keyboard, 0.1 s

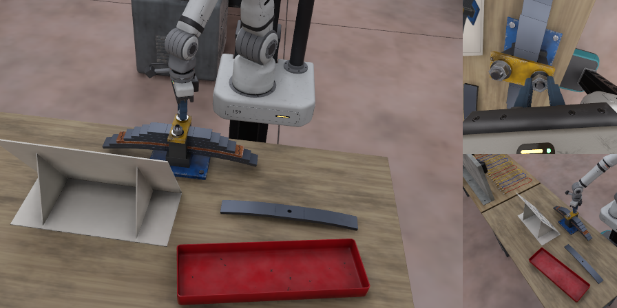R -93 899 1168, 0 100 0, -24 0 97, 24. Base. Camera 1059, 4 67 74, 100 -6 0

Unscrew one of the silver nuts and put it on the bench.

> q8 x24
